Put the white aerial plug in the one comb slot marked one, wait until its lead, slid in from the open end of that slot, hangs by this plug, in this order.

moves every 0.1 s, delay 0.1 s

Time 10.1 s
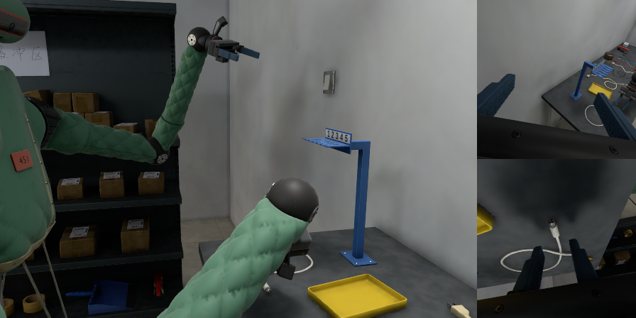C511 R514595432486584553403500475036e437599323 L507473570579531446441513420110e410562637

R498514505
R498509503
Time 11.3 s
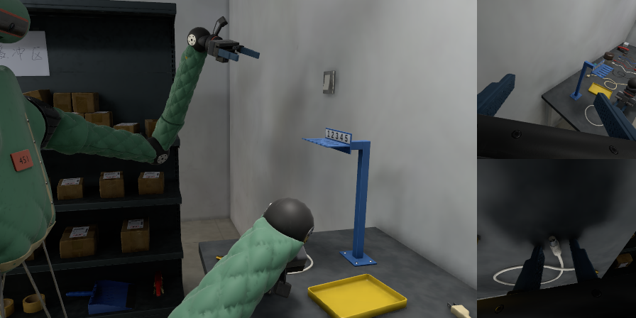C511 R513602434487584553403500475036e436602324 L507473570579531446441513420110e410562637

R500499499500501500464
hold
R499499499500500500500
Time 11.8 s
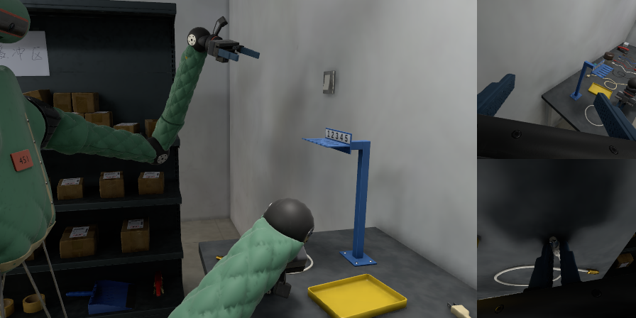C511 R513602434487584553403500476010e436602323 L507473570579531446441513420110e410562637

hold
R499497500500499499500
R499496499499498498500
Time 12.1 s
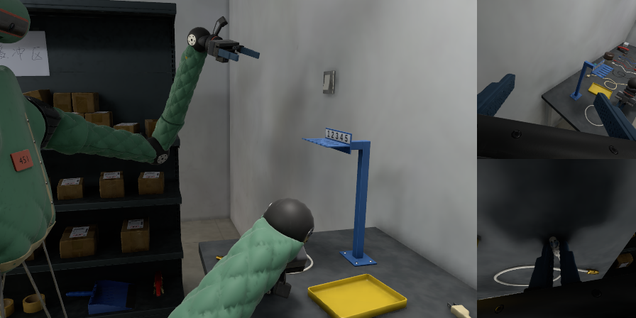C511 R513602434487584552403500475010e436601323 L507473570579531446441513420110e410562637

R500494499498497497500
R500490499497494495500
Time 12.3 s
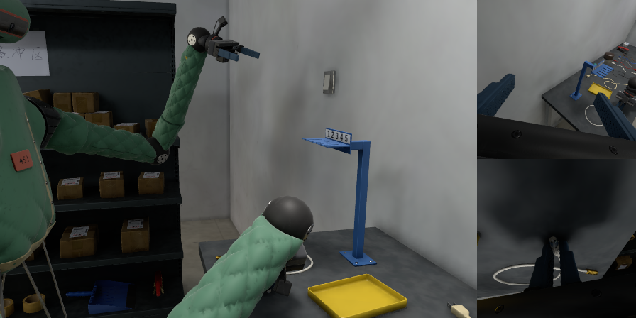C511 R513601434488585551404502473010e437601323 L507473570579531446441513420110e410562637

R500485500495492492500
R501481500494490490500e516491507
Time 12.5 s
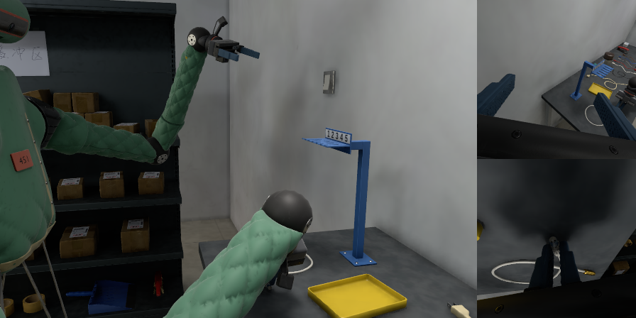C511 R513598434489588547406506467010e439598324 L508473570579531447441513420110e410562637

R501479502493488489500
R502477504493487488500
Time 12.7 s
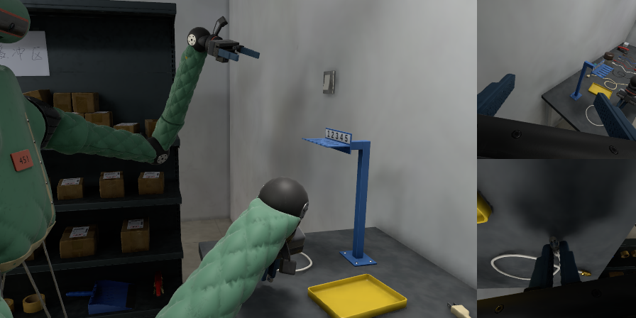C511 R514594434493591542410512459010e442596325 L507473570579531447441513420110e410562637

R503477507493487487500e522478504
R503478508493487487500e524470500
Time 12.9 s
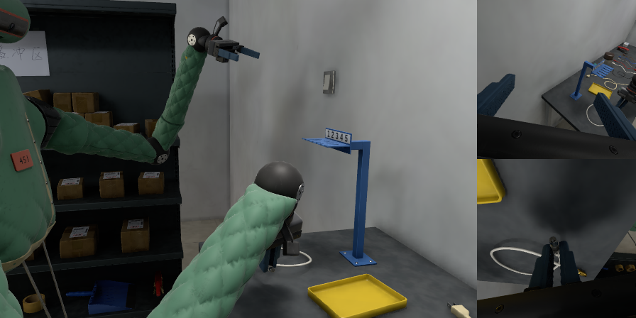C511 R515590436498593536416518449010e447592325 L508473570579531447441513420110e410562637

R503478508492487487500e523473502
R503478507493488488500
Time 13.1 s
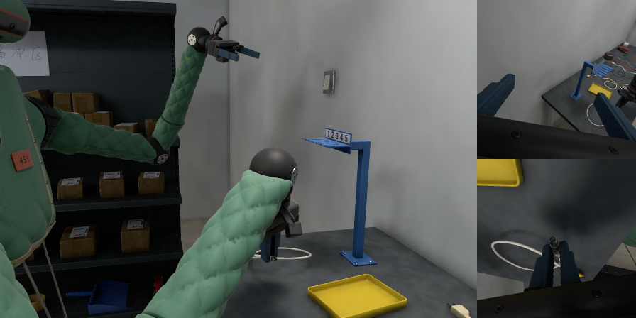C511 R515585438503595531423522440010e451585325 L507473570579531447441513420110e410562637

R504478508493488488500e519480507
R504478508493487488500e520470502
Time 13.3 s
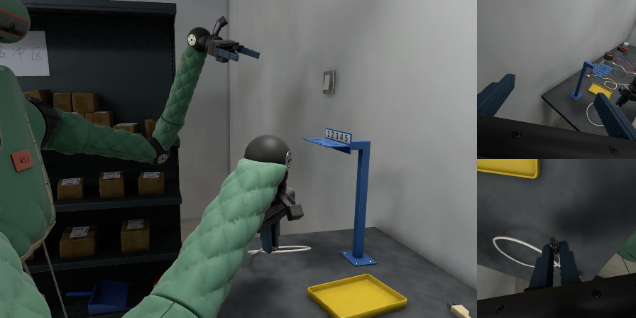C511 R517581440509596526431525432010e455581326 L508473570579531446441513420110e410562637

R504478508493487488500e519472504
R504476509493487487500
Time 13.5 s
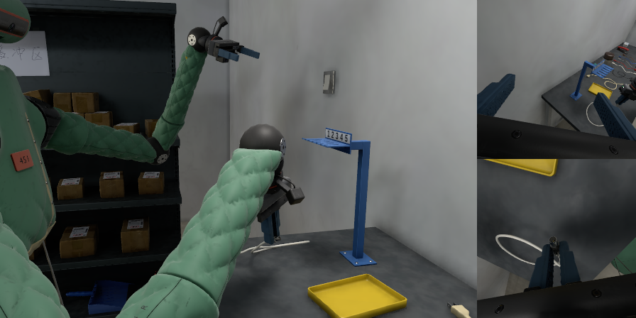C511 R518576442516596522440527424010e459574326 L507473570579531447441513420110e410562637

R503475511493488488500
R504472512492487487500
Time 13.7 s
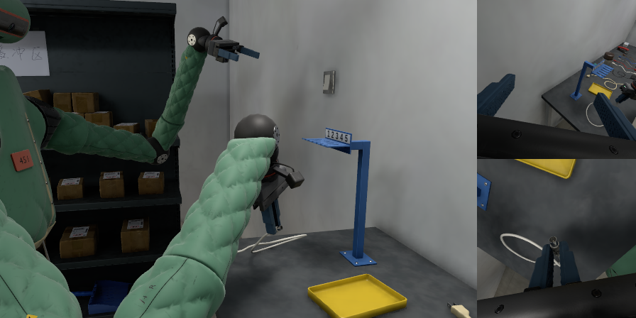C511 R519571444523596519450528418010e463570328 L507473570579531447441513420110e410562637

R505470513492487487500e520468509
R505467514493487488500e520464508
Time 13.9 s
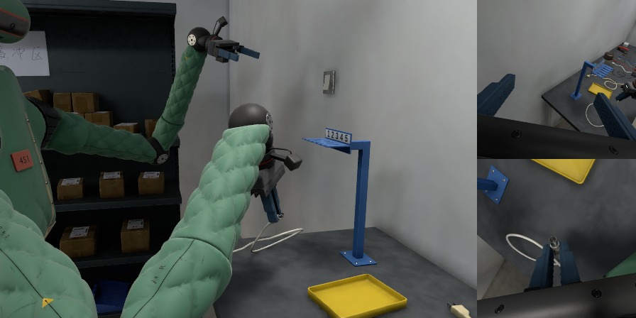C511 R520566447530594515461526412010e467564330 L508473570579531447441513420110e410562637

R505464515493487488500
R505464516493487487500
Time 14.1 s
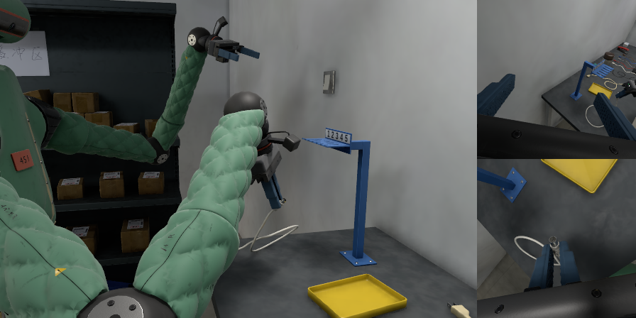C511 R521558450537592513472524407010e471557332 L507473570579531447441513420110e410562637

R507464517493488487500
R508464517493488488500
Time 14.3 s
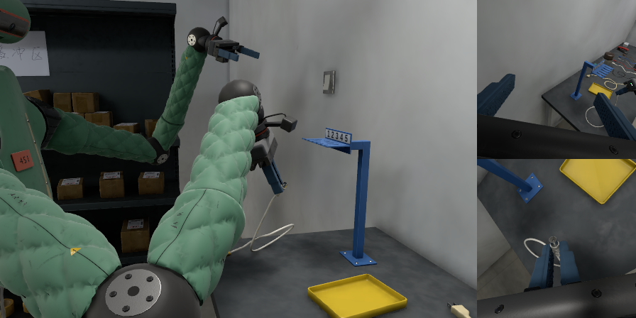C511 R523551454544589512483521404010e474552335 L507473570579531446441513420110e410562637

R509463519493487488500
R511462521493487487500
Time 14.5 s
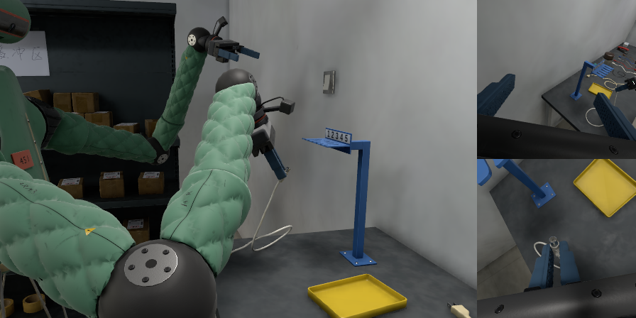C511 R525543458551585512494517402010e478547339 L508473570579531446441513420110e410562637

R513462522493488487500
R513464522493488489500
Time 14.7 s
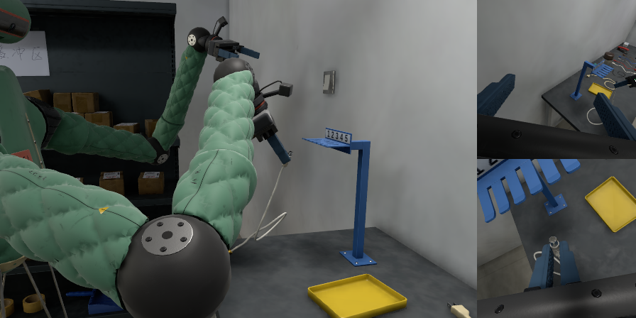C511 R528535464558581512505511401010e481542343 L507473570579531446441513420110e410562637

R512467520494489490500
R510472517495491491500
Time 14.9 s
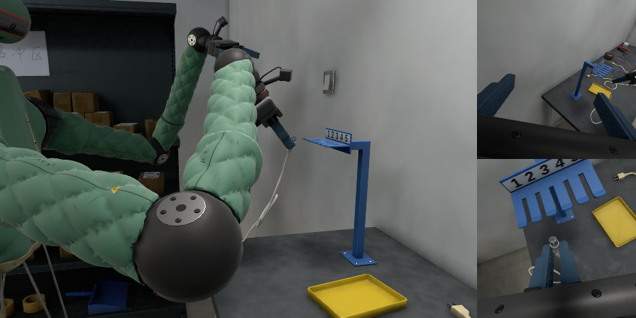C511 R531528468562577513514506401010e484537347 L507473570579531446441513420110e410562637

R507479512497494493500e507493514
R505485508498496495500
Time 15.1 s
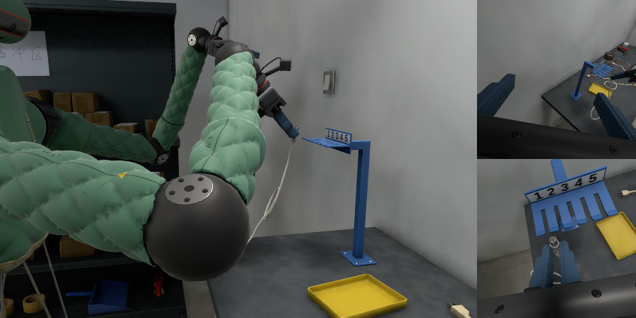C511 R533524472566574514519502402010e486534350 L507473570579531446441513420110e410562637

R502492503499497497500
R500495500
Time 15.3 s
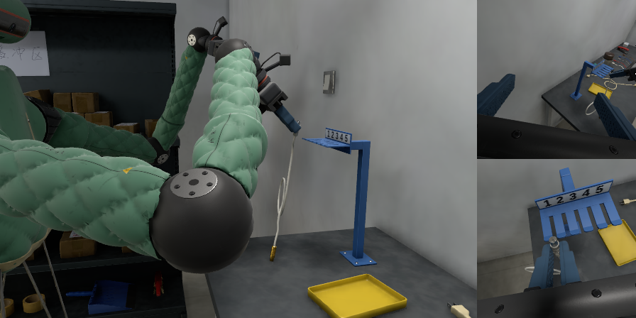C511 R534522473567573514521500402010e486533350 L507473570579531446441513420110e410562637

hold
hold
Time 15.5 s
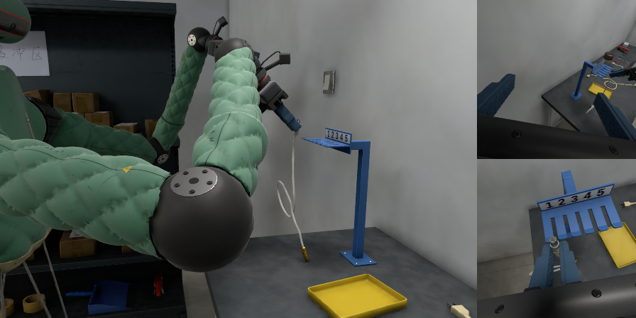C511 R534522473567573515521500402010e486533350 L507473570579531446441513420110e410562637

hold
hold
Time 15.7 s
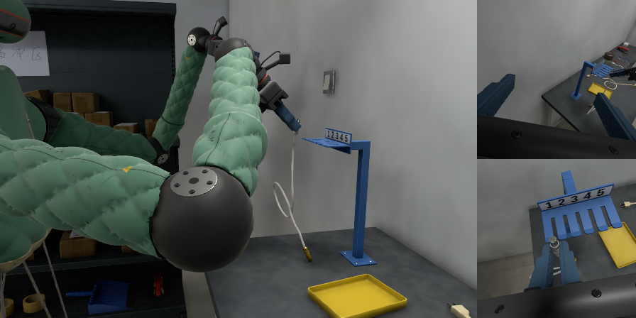C511 R534522473567573515521500402010e486533350 L507473570579531446441513420110e410562637

hold
hold
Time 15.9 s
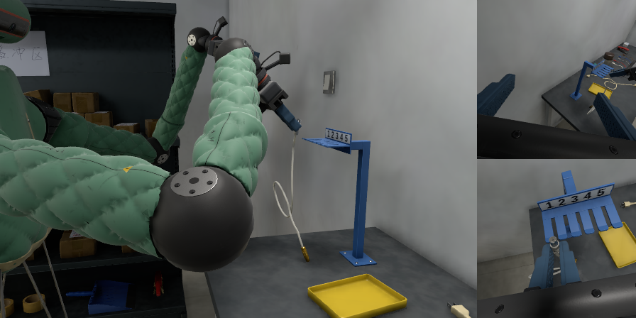C511 R534522473567573515521500402010e486533350 L507473570579531446441513420110e410562637

hold
hold
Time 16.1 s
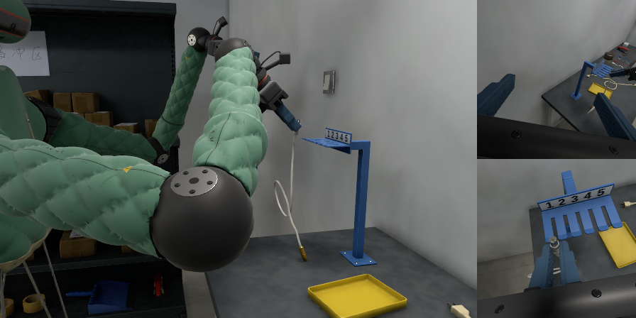C511 R534522473567573515521500402010e486533350 L507473570579531446441513420110e410562637

hold
hold
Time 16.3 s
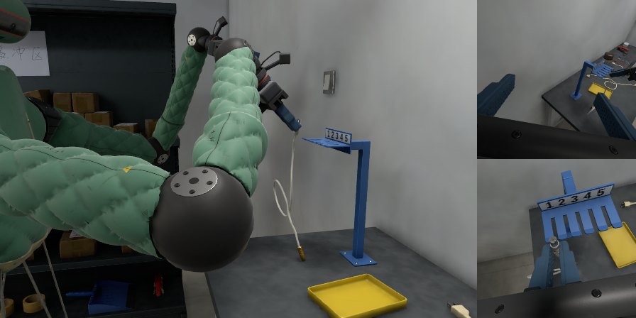C511 R534522473567573515521500402010e486533350 L507473570579531446441513420110e410562637

hold
R502499500
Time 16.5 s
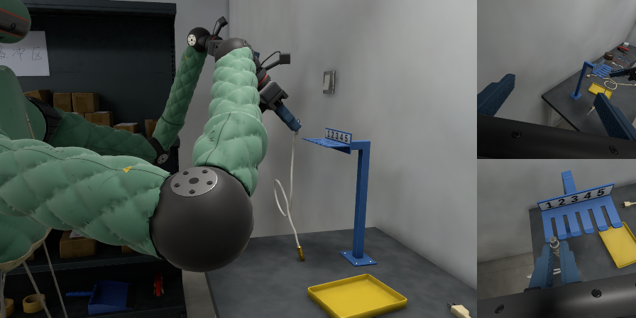C511 R534522473567573515521500402010e486533350 L507473570579531446441513420110e410562637

R505500500
R508501500
